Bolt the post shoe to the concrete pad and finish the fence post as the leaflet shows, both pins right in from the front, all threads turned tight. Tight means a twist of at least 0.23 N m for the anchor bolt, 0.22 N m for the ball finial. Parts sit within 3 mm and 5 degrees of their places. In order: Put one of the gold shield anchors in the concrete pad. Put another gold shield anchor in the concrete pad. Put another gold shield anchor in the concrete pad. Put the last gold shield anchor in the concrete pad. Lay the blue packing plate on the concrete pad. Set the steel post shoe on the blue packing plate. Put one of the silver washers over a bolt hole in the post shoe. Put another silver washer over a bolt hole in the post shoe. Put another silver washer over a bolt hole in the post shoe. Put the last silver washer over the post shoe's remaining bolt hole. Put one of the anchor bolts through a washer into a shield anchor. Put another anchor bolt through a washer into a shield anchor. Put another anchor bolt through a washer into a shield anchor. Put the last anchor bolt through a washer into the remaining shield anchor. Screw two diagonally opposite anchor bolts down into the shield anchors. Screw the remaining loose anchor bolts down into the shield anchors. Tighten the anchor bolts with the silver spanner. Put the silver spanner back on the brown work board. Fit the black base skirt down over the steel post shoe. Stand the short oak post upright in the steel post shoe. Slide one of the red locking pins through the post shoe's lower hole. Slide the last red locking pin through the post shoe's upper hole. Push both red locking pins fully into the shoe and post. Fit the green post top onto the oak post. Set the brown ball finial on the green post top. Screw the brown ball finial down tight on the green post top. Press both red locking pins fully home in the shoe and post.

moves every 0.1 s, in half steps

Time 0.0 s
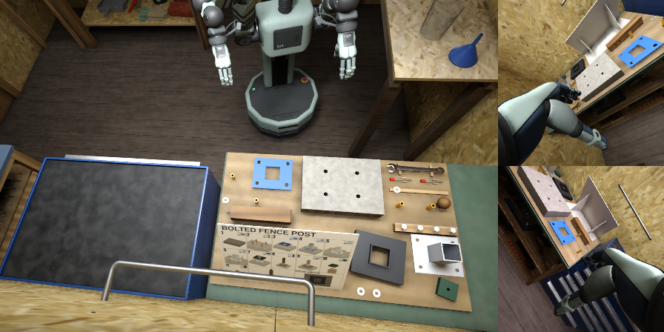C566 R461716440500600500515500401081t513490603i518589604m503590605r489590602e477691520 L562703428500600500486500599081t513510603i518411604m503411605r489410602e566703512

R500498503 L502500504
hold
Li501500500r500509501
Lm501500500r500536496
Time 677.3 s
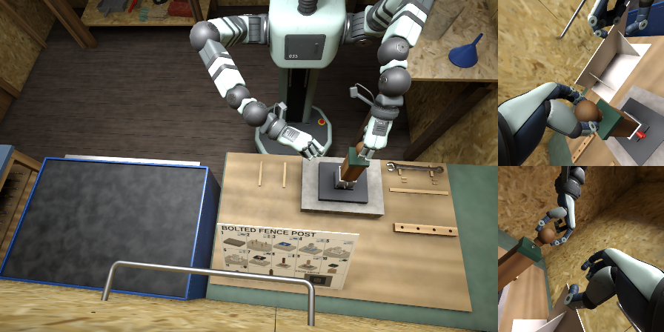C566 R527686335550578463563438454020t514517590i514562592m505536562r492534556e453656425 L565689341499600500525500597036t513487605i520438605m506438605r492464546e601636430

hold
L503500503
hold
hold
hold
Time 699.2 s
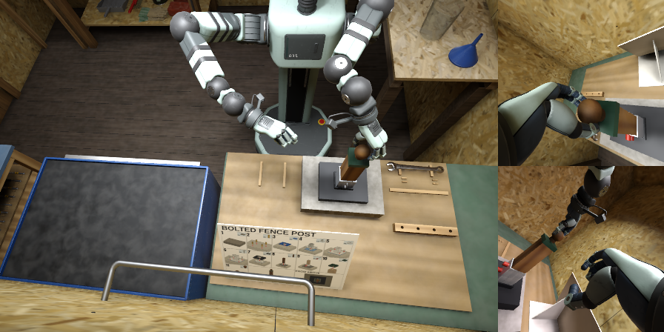C566 R511694350550578463563438454020t514517590i514562592m505536562r492534556e436657437 L566692341499600500426499567041t512489605i520436606m505435606r492466556e569642422

L499502502500496500500t501487498i499506499m500505498r500500499
L507500504502546501500t503471493i499514497m500512496r500500497
L506498505502586501500t504460484i498521494m500519493
L503498505499604502500t503466488i498518495m500516495r500500497
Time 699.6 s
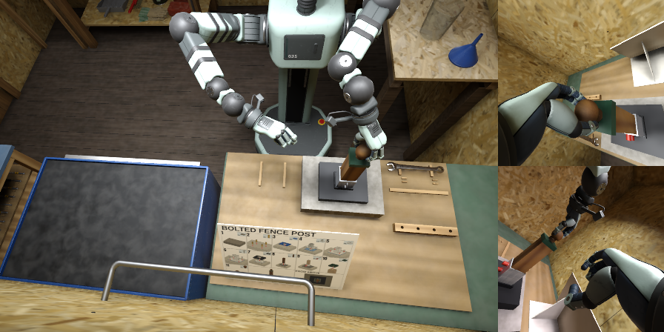C566 R511693350550578463563438454020t514517590i514562592m505536562r492534556e436657437 L566693341500600501447499585035t514484604i520437605m505437604r492466553e579638425

L500496503499606502500t502469490
L497496500499606502500t500476493i499515497m500513497r500500498
L497496500499608502500t499482496i499511498m500509498r500500498
L499496502500606503500t499487498i499509499m500507499r500500498
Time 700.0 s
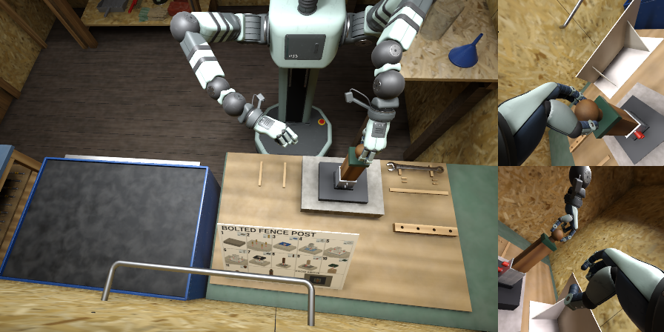C566 R511694350550578463563438454020t514517590i514562592m505536562r492534556e436657437 L566693341500600500514500599035t514485605i520437605m505437605r492466551e603637429

L502496504500608503500t499490498i499507499m500505499r500500498
L502496504499608502500t499492499i499505499m500504499r500500498
L502496501499608502500t499494499m500503499r500499499
L502496501499606502500t499495499i500504499m500502499
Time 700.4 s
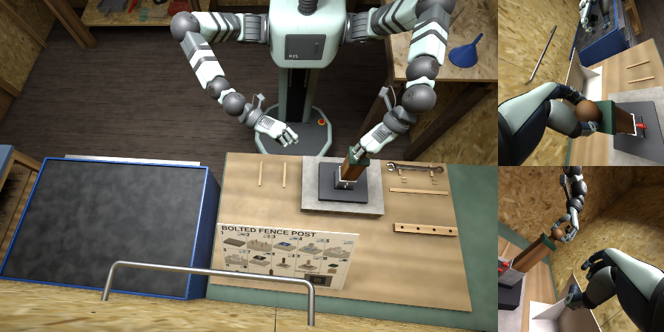C566 R512693350550578463563438454020t514517590i514562592m505536562r492534556e436657437 L566693341499600501587500550037t513487605i520437605m505437605r492466548e611645421

L500496503499596502500t499494499m500502500r500499501
L502496504500556500500t499489498i500506499m500504499
L502498504500518500500t500484497i499508499m500507498r500499500
L502496507t500481496i498510498m500509497r500499499
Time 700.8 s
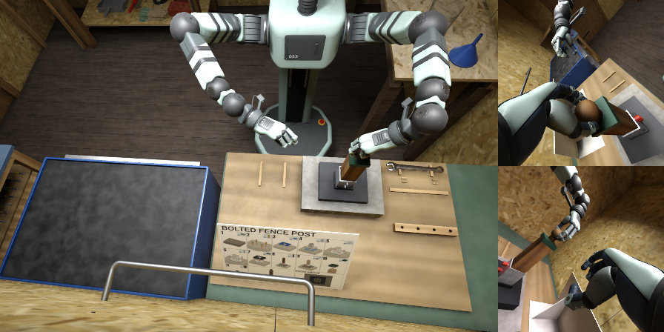C566 R511694349550578463563438454020t514517590i514562592m505536562r492534556e436657437 L566693340499600500600501507037t513486604i521437605m505437605r492465549e608652412

L502496507500500500500m500508498r499499498
Lt500483497
Lt500484497m500507498
L499496502t500485498i499509499
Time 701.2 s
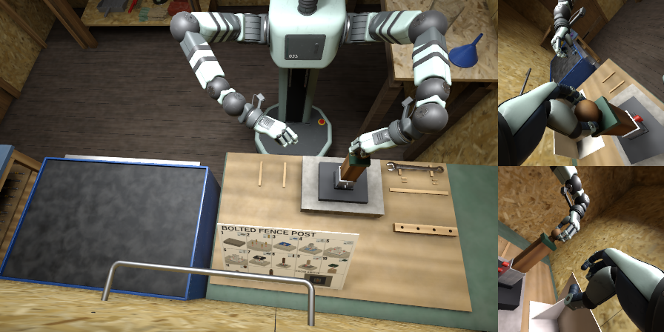C566 R511693350550578463563438454020t514517590i514562592m505536562r492534556e436657437 L566693341499600501600501507036t513486604i520437605m505437605r491464547e608652412

L497494503t500486498i499508499m500506499
L499494504
Lt500488498i500507499
Lt500490499i500506499m500505499
Lt500492499i500505499m500504499
Lt500496500i499502500m500502500
Lt500499500i499500500m500500499
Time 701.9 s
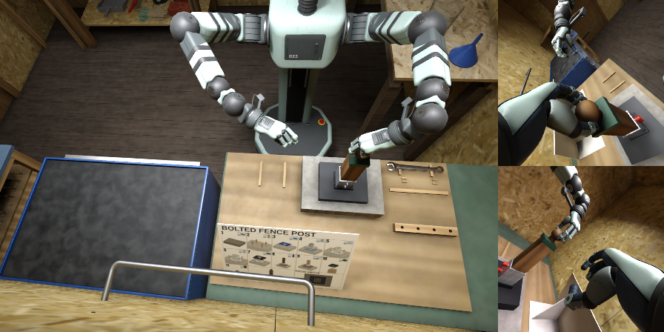C566 R511694349550578463563438454020t514517590i514562592m505536562r492534556e436657437 L565693341499600501600501507038t512487605i521437606m505437606r491464547e607652412

L502496504500494500500t500500499i500499500m500499500
L502496504500484500500t500500499
L500498503500458500500t500501500i500499500m500499500
L499498504500424500500i500499500m500499500
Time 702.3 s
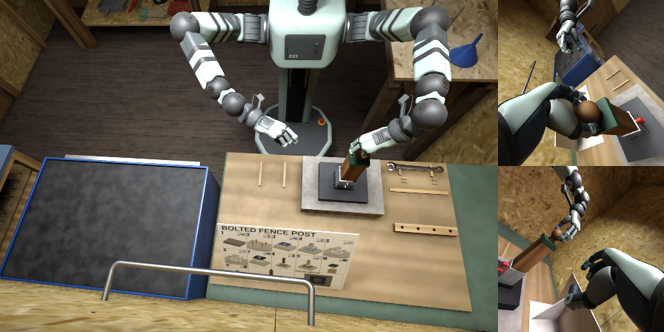C566 R511694349550578463563438454020t514517590i514562592m505536562r492534556e436657437 L565692340499600501597501522041t512489604i521435606m505435606r491464547e609649415

L500500506501404498500t500505501i499494500m500495500r500500501e512460553
L502498504501400498500t500506500i500493500m500493500r500501504
L502500501498400499500t500504500
L499500502498402499500r500501504
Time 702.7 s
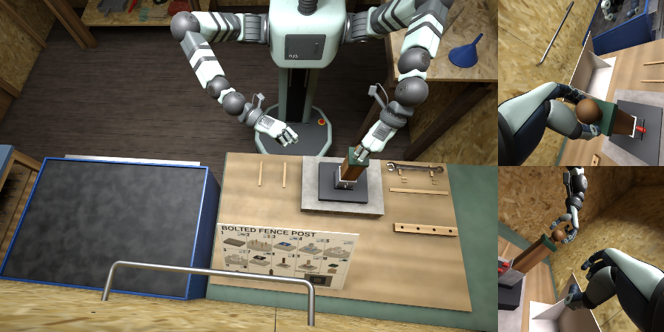C566 R511693350550578463563438454020t514517590i514562592m505536562r492534556e436657437 L566693341499600501555500583053t512494605i520428606m505429606r491465550e609640426

L499500502501402498500r501501504
L499498502501398498500t501500500i500498500m500501500r501501504
L499498502498398499500t501496500i500502500m500504500
L499500502498400499500t500493500i500506500m500505500
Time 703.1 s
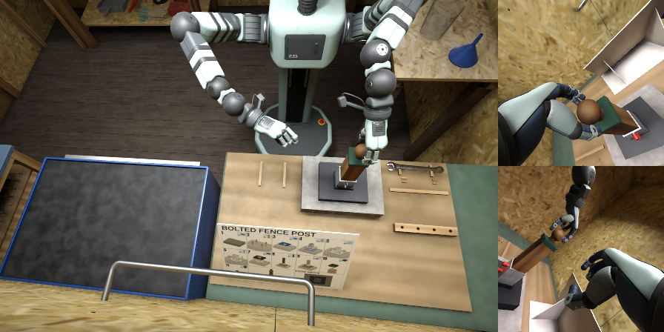C566 R511693350550578463563438454020t514517590i514562592m505536562r492534556e436657437 L566692341499600500482500598052t513493605i520427606m505429606r492466555e592636428

L502500501501400498500t500491500i500510500m500505500
L502500501503400500500t500496500i500503500m500505500
L496500502500426500500t500502500i500504500m500505500
Lt501496499i499504499m500502499
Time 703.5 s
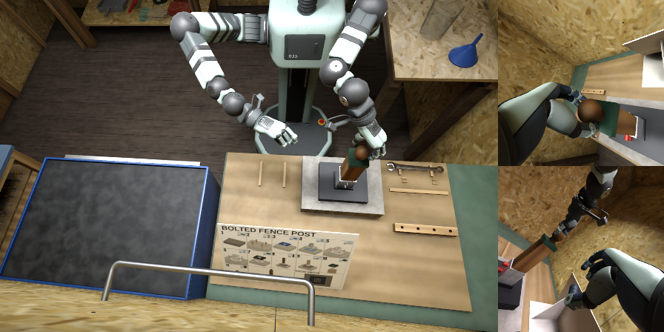C566 R511694349550578463563438454020t514517590i514562592m505536562r492534556e436657437 L565692341499600500424500565041t512489605i520434606m505436606r492466555e567644422

L505502504502522501500t502481496i499511498m500508497r500500498
L509500505502570501500t503465489i498518495m500515494
L505498507499596502500t503465488i498518495m500516494r500500497
L500498506499604502500t502471492i498517496m500514496
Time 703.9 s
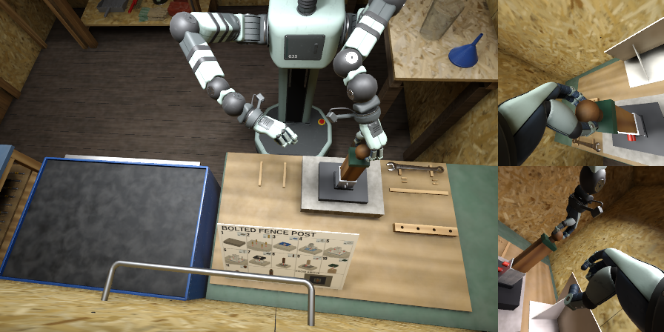C566 R511693350550578463563438454020t514517590i514562592m505536562r492534556e436657437 L566693341499600501456499590036t513485604i520437605m505437604r492466553e583637426

L499496502499606502500t502472492i498516496r500500498
L497496500499606502500t501475493i499514497m500511497r500500498
L499496502499606502500t500481496i499511498m500508498r500500498
L502496501499608502500t500487498i499508499m500505499r500500498
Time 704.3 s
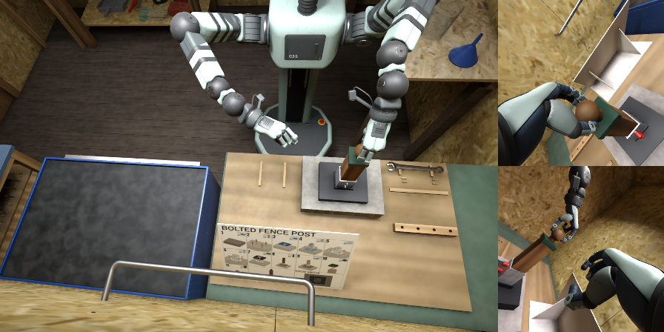C566 R511694349550578463563438454020t514517590i514562592m505536562r492534556e436657437 L565693341499600500524500597036t513486604i520437605m505438605r492466551e605638428

L503496503499608502500t499490498i499507499m500504499r500500498
L502496501500608500500t499493499i500505499m501503499r500500498
L500496503500604500500t499495500m501502500r500499499
L500496503499604502500t499492499m500503499
